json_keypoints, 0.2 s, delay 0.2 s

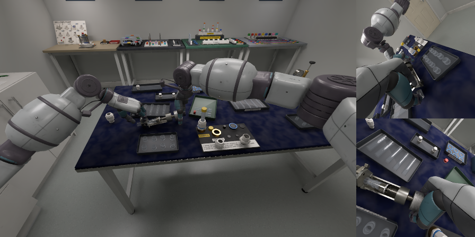R 792 -28 31, -51 0 -86, 86 -2 -51, 9, tips 25 36 151, 24 75 152, 9 55 80. L 771 183 62, 27 -12 -95, -1 99 -13, 16, tips 21 -32 153, 23 -81 154, 9 -55 93. Base. Head -1 40. Camera 253 -3 506, 76 -2 -64, -2 -100 0
{"right": {"points": [853.0, -28.4, 134.8, 780.0, -28.1, 38.6, 804.7, -28.8, 24.0], "thumb": [24.6, 35.7, 150.5], "index": [24.2, 74.8, 151.5], "middle": [9.1, 54.9, 79.7]}, "left": {"points": [738.3, 197.0, 176.1, 770.9, 200.5, 59.2, 771.3, 165.1, 63.8], "thumb": [21.3, -31.9, 153.4], "index": [23.1, -81.3, 153.8], "middle": [8.9, -54.6, 92.9]}, "base": [0.0, 0.0, 0.000], "head": [-0.023, 0.703]}

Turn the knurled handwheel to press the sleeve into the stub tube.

{"right": {"points": [779.1, -27.0, 149.5, 762.7, -27.1, 27.7, 815.6, -28.3, 32.2], "thumb": [21.6, 18.5, 152.9], "index": [21.2, 94.6, 154.0], "middle": [9.1, 54.7, 87.1]}, "left": {"points": [740.4, 192.7, 154.6, 771.0, 201.9, 37.4, 771.3, 163.5, 40.8], "thumb": [21.1, -31.3, 153.4], "index": [23.9, -88.3, 156.1], "middle": [8.8, -54.6, 93.0]}, "base": [-0.2, -0.1, 0.000], "head": [-0.026, 0.704]}
